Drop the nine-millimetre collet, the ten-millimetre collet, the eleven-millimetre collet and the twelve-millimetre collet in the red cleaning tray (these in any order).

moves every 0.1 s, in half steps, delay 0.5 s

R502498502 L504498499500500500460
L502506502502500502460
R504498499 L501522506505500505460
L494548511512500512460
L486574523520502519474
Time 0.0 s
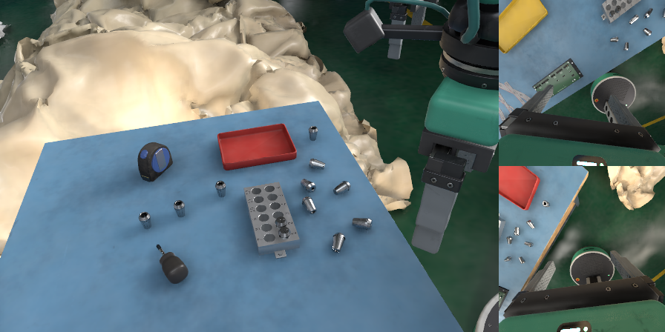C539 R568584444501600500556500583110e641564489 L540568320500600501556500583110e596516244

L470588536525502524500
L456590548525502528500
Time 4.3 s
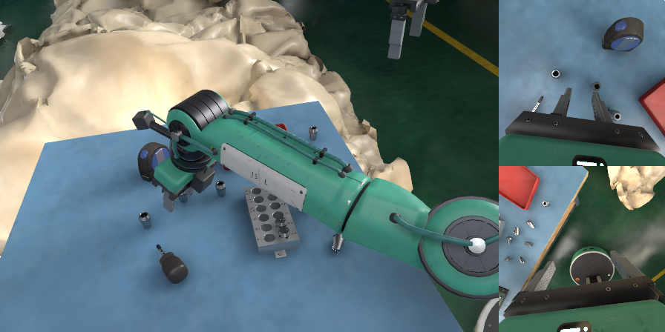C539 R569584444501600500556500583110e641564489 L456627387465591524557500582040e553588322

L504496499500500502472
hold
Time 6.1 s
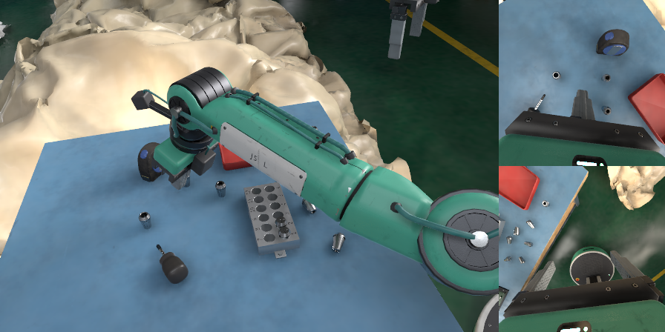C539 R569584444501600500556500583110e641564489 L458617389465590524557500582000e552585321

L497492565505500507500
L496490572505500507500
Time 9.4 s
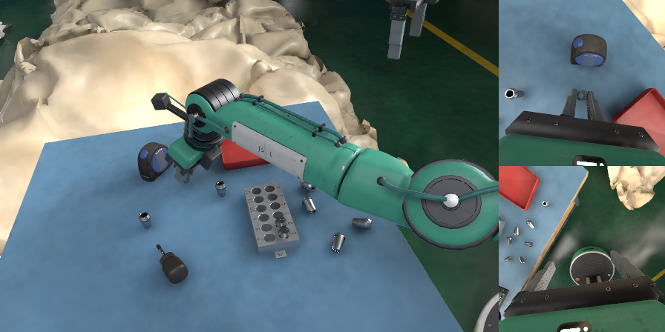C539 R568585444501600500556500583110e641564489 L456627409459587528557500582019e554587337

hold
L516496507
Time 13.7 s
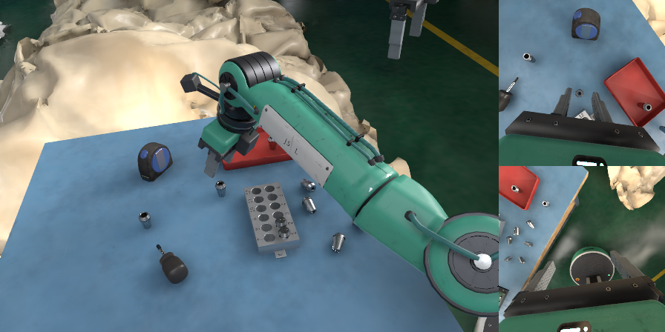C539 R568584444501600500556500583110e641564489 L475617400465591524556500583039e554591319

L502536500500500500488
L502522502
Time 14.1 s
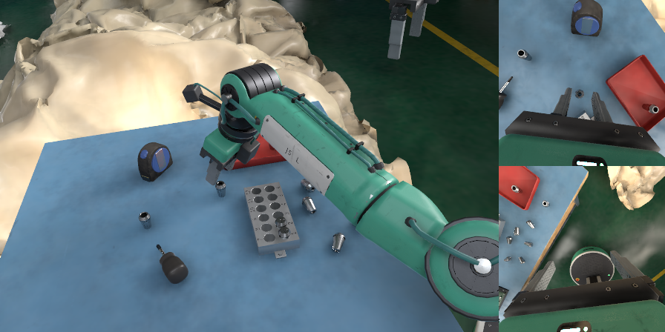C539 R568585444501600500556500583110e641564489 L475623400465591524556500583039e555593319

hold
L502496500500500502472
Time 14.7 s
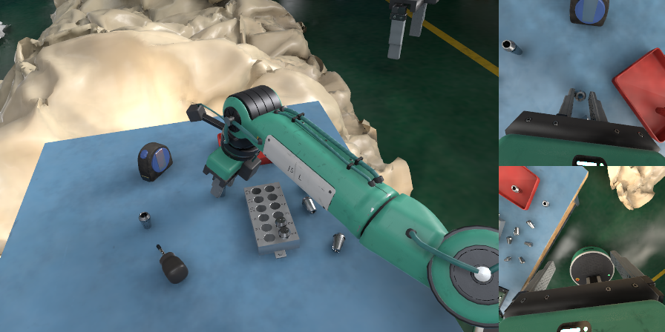C539 R568584444501600500556500583110e641564489 L475631400466591524556500583027e557597319

L502484502
L502470502
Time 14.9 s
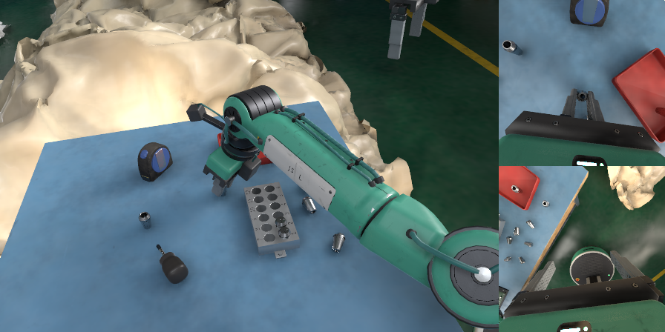C539 R568584444501600500556500583110e641564489 L475631400465591524556500583020e557597319

L504448501
L504436501
L505442507
L506462511
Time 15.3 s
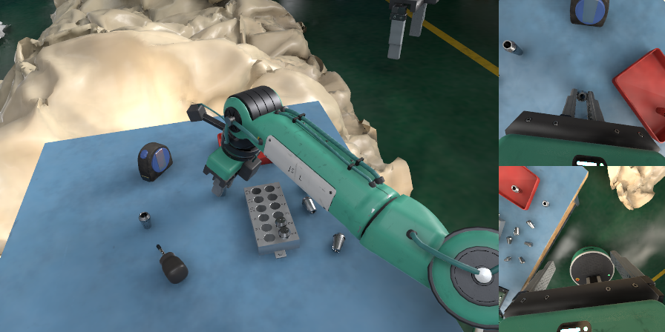C539 R568584444501600500556500583110e641564489 L475631400465591524556500583019e557597318

L506482511
hold
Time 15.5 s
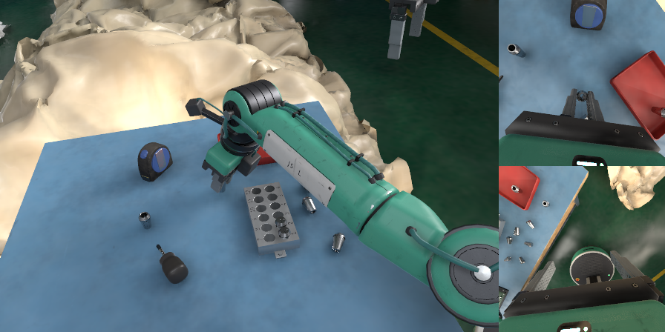C539 R568585444501600500556500583110e641564489 L475627400465591524556500583019e556596319

hold
hold
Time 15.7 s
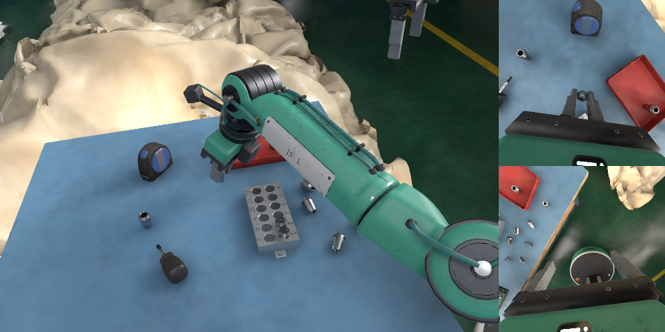C539 R568584444501600500556500583110e641564489 L475620400465590524556500583019e555594319

L511496514
L518494533
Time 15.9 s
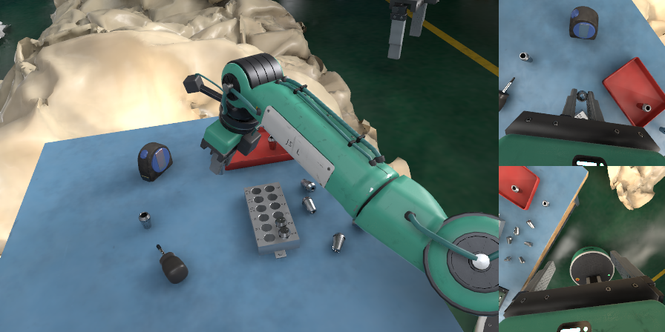C539 R569584444501600500556500583110e641564489 L476618401465591524556500583019e555592320

L527492562e496492545
L535492585
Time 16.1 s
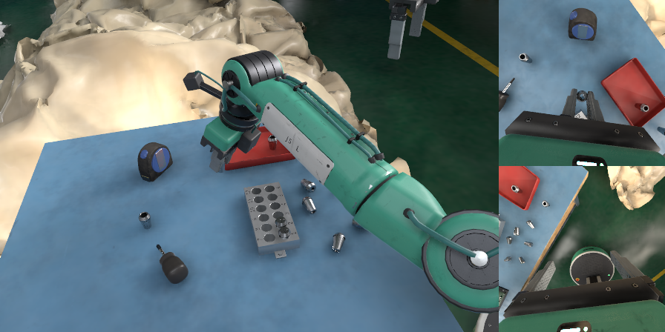C539 R568585444501600500556500583110e641564489 L476617402465591524556500583019e554592320

L542494598
L544500598
L537520581
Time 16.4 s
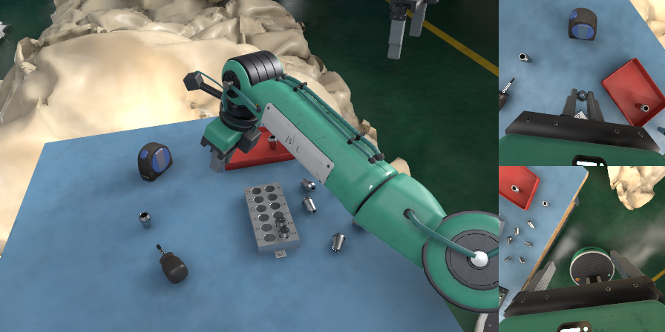C539 R568584444501600500556500583110e641564489 L476617403465591524556500583019e554592321

L527540560
L516552532
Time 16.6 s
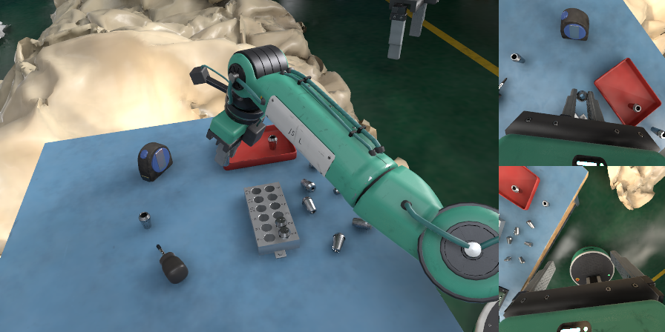C539 R568585444501600500556500583110e641564489 L478617408465591524556500583019e554592325

L508546511
L504534499
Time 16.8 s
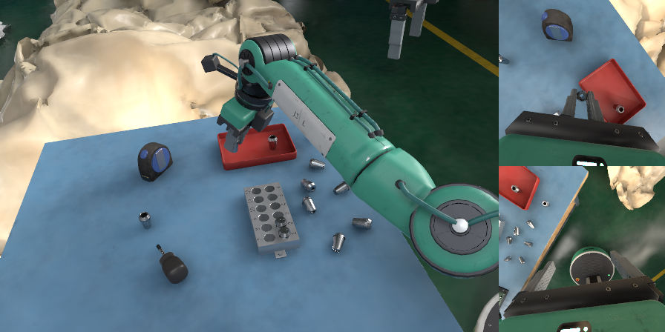C539 R568585444501600500556500583110e641564489 L483617419465591524556500583019e555591332

L504522497500500500516
hold
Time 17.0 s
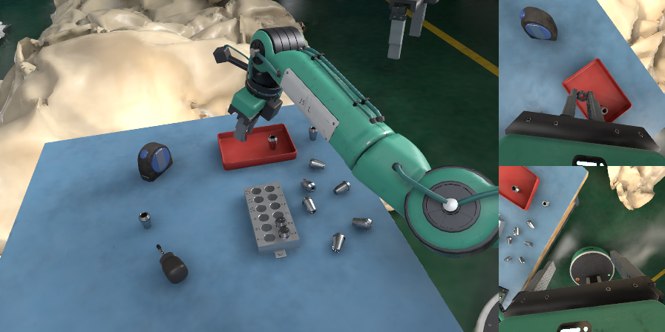C539 R569584444501600500556500583110e641564489 L487618428465591524556500583019e556592339

L502500500
hold
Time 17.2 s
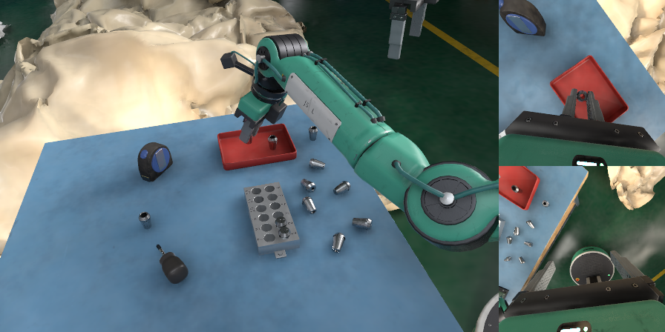C539 R568585444501600500556500583110e641564489 L488624432465591524556500583019e557594342

hold
hold
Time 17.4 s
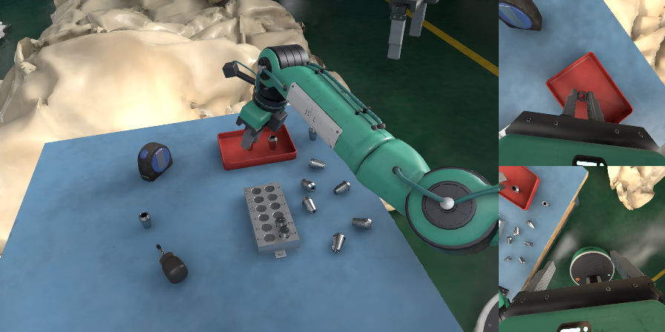C539 R568584444501600500556500583110e641564489 L488628432465591524556500583019e558596341

hold
hold
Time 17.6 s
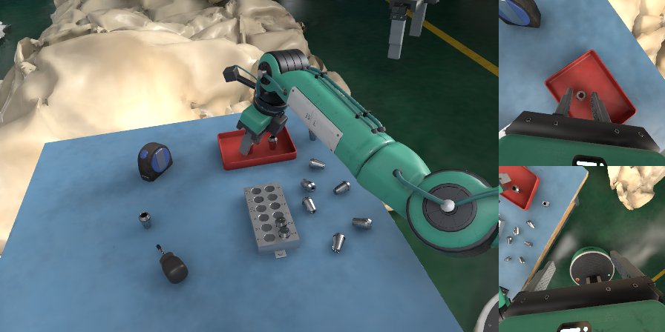C539 R569584444501600500556500583110e641564489 L488630432465591524556500583035e558596341

hold
hold
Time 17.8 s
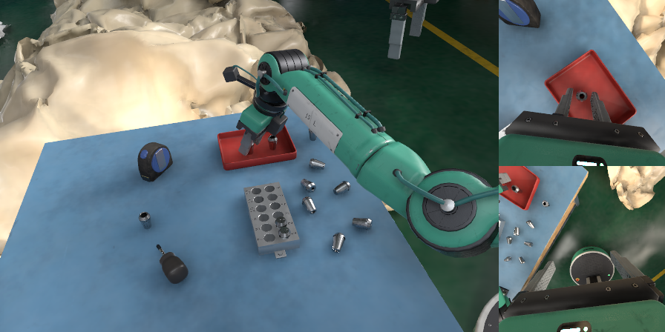C539 R569584444501600500556500583110e641564489 L488630432465591524556500583035e558596342

L502484500
L500466498500500500504
L494446491
L486438480502500502500
L466446459503500504500
L446462436503500506500e484476464
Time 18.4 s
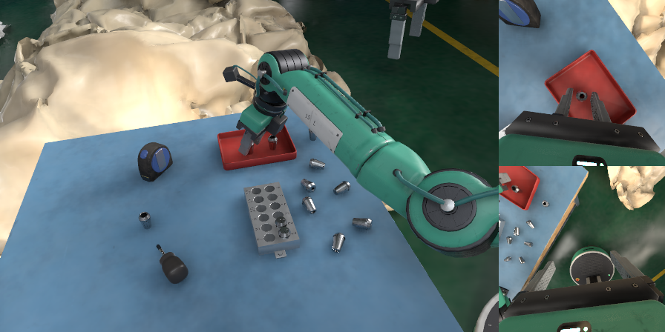C539 R568585444501600500556500583110e641564489 L488630432465591524556500583035e558596342

L434478424503500506500
L431490421505500507500
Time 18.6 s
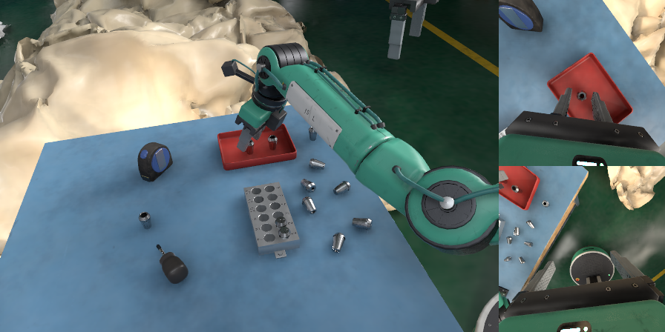C539 R568585444501600500556500583110e641564489 L488626431465591524556500583039e558595342

L431494421505500507500
L433496420503500508500
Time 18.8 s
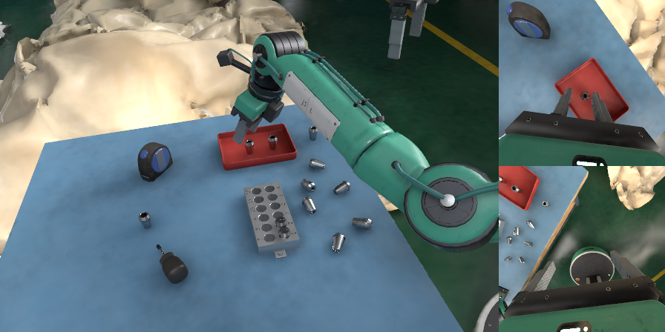C539 R569584444501600500556500583110e641564489 L486619429464590525556500583039e557593340

L434494422503500508500
L434494422503500508500
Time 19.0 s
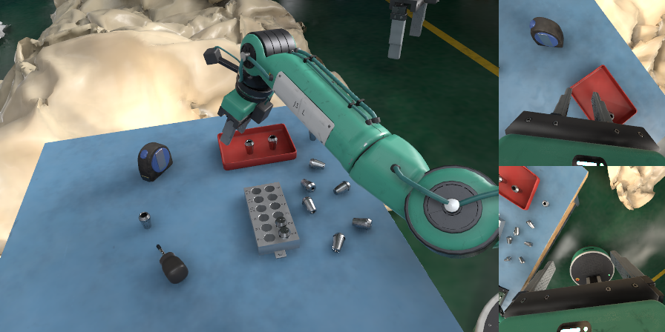C539 R569584444501600500556500583110e641564489 L481616424463589525556500583039e555590336

L431494419505500507500
L434494422505500507500
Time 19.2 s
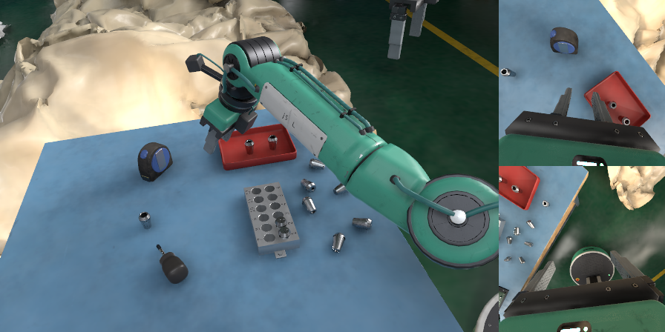C539 R568584444501600500556500583110e641564489 L471616414461588527556500583039e554589332

L441492429503500506500
L449492440501500506500
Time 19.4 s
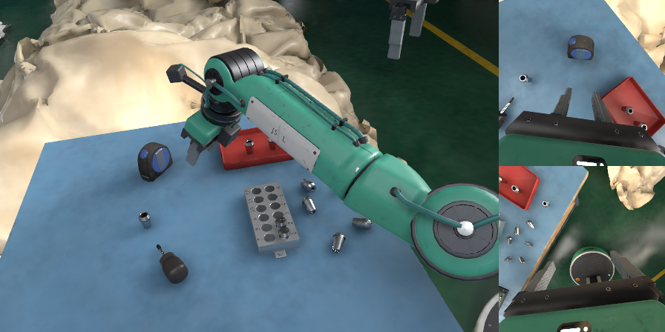C539 R568584444501600500556500583110e641564489 L464615405459587528556500583039e553588327

L464494456
L481496473501500504500
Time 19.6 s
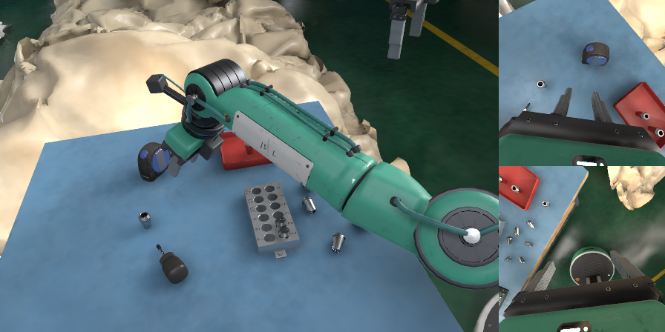C539 R568584444501600500556500583110e641564489 L456615397457585530557500582039e552587324

L494494487
hold
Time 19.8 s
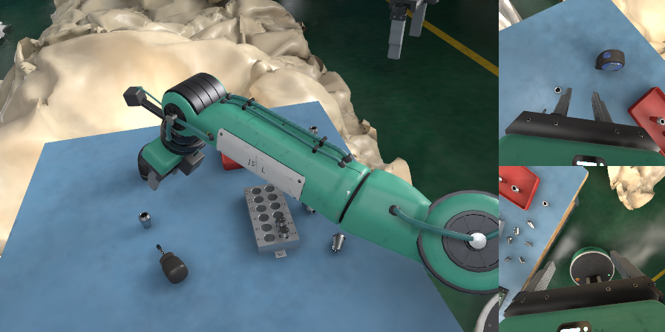C539 R568584444501600500556500583110e641564489 L449615389455583532557499582039e552586322

hold
L502498502
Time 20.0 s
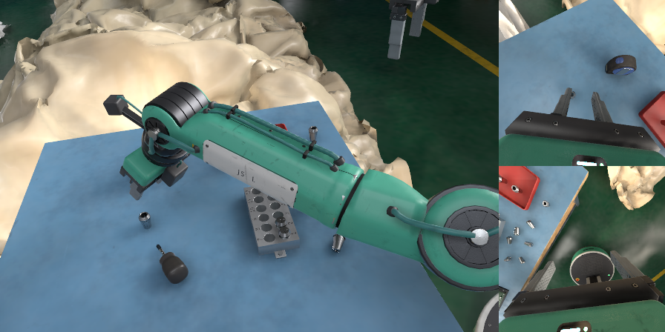C539 R568584444501600500556500583110e641564489 L444614383454583532557500582039e551583322

hold
hold
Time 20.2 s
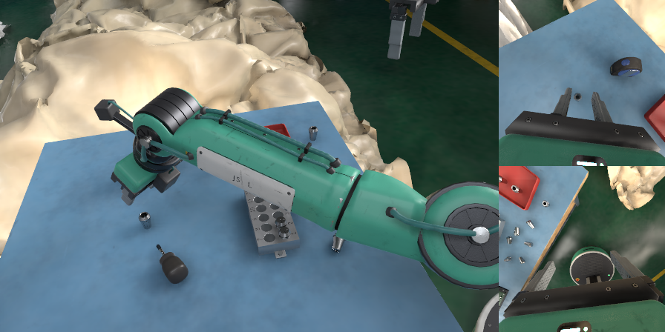C539 R568585444501600500556500583110e641564489 L442614381453582532557500582039e551582322

hold
hold
L506496501
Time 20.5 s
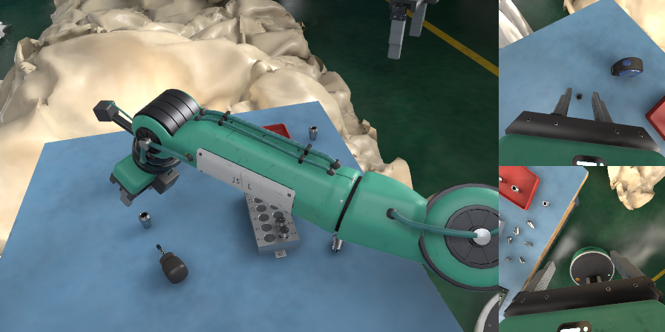C539 R568584444501600500556500583110e641564489 L442614381453582532557500582039e551582321

hold
hold
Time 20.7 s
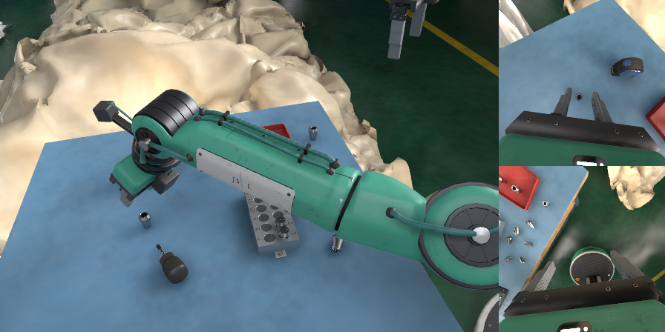C539 R568585444501600500556500583110e641564489 L441614381453582532557500582039e551582322

hold
L502508500
L502524500
L502544502
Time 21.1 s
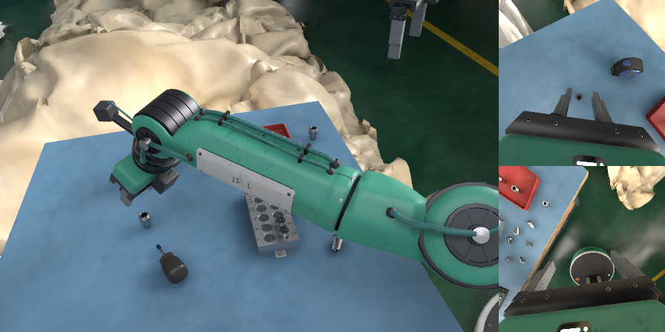C539 R568584444501600500556500583110e641564489 L441614381453582532557500582039e551582322

L502554502
L504554501
L504542499500500500488
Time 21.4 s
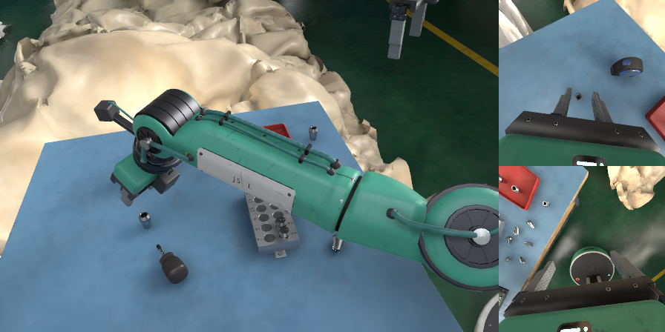C539 R568584444501600500556500583110e641564489 L442614381453582532557500582039e551582321

L504526499
L506516499
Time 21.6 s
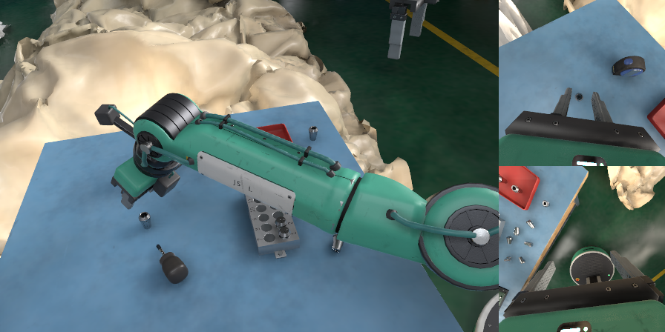C539 R569584444501600500556500583110e641564489 L441617381453582532557500582039e551583322

hold
hold
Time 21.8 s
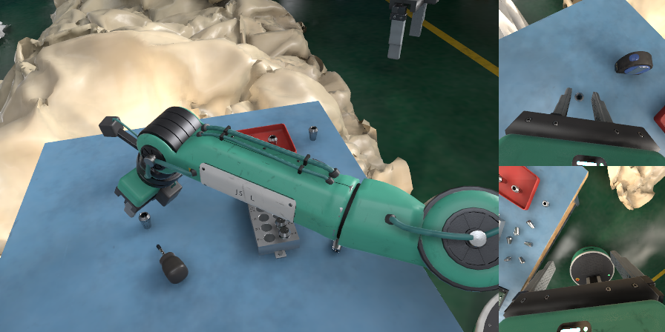C539 R568584444501600500556500583110e641564489 L441623381453582532557500582039e552585323

hold
L502496502500500500472
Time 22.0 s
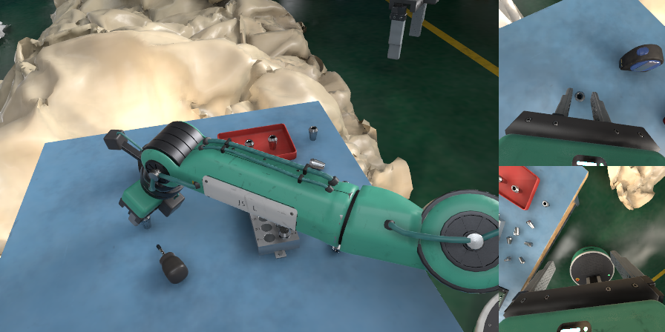C539 R568585444501600500556500583110e641564489 L441628381453582532557500582027e552587324

hold
hold
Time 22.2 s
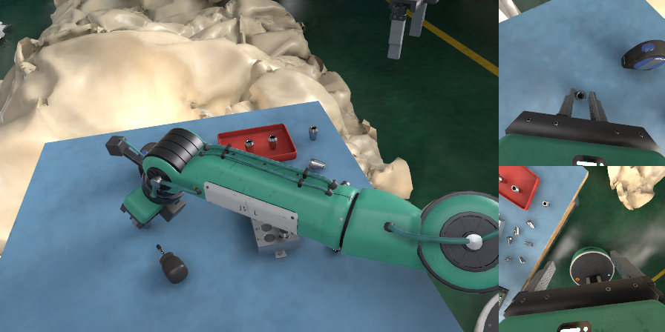C539 R568584444501600500556500583110e641564489 L441630381453582532557500582027e553588324

hold
L506490499
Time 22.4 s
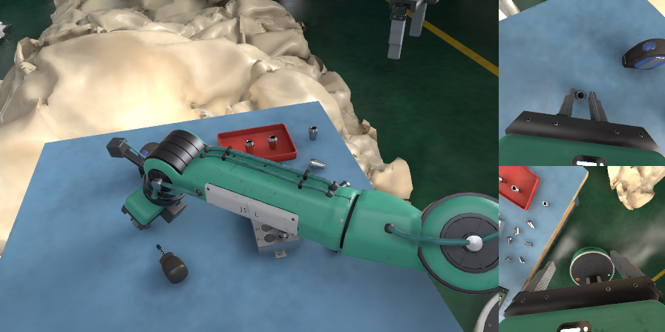C539 R568584444501600500556500583110e641564489 L441631381453582532557500582027e553588324

L506478499e496488499
L504458499e493480497
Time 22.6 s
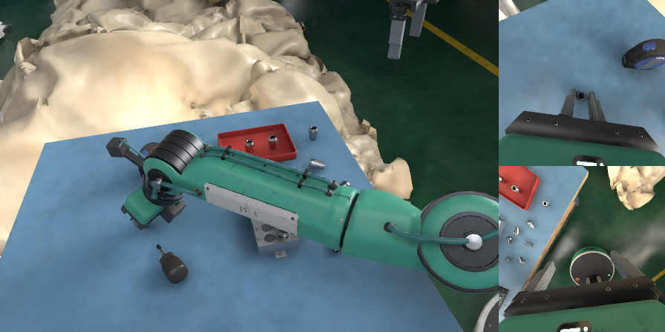C539 R568584444501600500556500583110e641564489 L441631381453582532557500582024e553588324

L502436502
L507436503
L510452510
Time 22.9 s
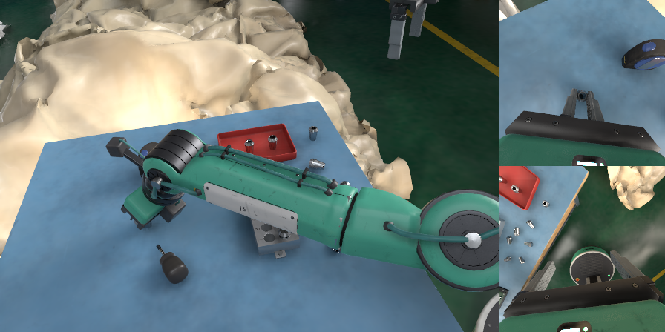C539 R568585444501600500556500583110e641564489 L441631381453582532557500582019e553587325

L510474510
hold
